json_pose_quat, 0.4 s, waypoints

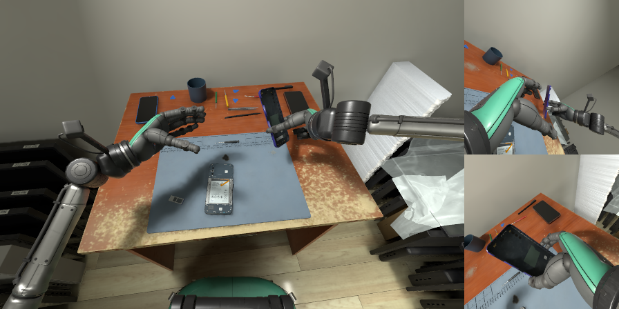R 535 -130 877, 33 68 -65, 69 -65 -33, 72, tips 15 4 125, 24 90 125, 6 91 125, -10 43 56, -22 41 51. L 444 78 958, 0 -100 0, -100 0 -1, 96, tips 15 9 124, 21 -103 125, 4 -103 125, -13 -103 122, -28 -98 105. Base. Head 0 44. Camera 148 0 1257, 60 0 -80, 0 -100 0
{"right": {"position": [0.535, -0.130, 0.877], "rotation": [0.294, -0.858, -0.299, -0.297], "gripper": 0.072, "thumb": [0.015, 0.004, 0.125], "index": [0.024, 0.090, 0.125], "middle": [0.006, 0.091, 0.125], "ring": [-0.010, 0.043, 0.056], "little": [-0.022, 0.041, 0.051]}, "left": {"position": [0.444, 0.078, 0.958], "rotation": [0.499, 0.498, -0.501, 0.501], "gripper": 0.096, "thumb": [0.015, 0.009, 0.124], "index": [0.021, -0.103, 0.125], "middle": [0.004, -0.103, 0.125], "ring": [-0.013, -0.103, 0.122], "little": [-0.028, -0.098, 0.105]}, "base": [0.000, 0.000, 0.000], "head": [0.003, 0.766]}

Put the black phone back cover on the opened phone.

{"right": {"position": [0.508, -0.092, 0.884], "rotation": [0.366, -0.768, -0.373, -0.371], "gripper": 0.057, "thumb": [0.014, 0.019, 0.125], "index": [0.023, 0.083, 0.126], "middle": [0.006, 0.083, 0.125], "ring": [-0.010, 0.042, 0.056], "little": [-0.021, 0.040, 0.052]}, "left": {"ring": [-0.013, -0.103, 0.121], "little": [-0.028, -0.102, 0.103]}, "head": [0.004, 0.766]}
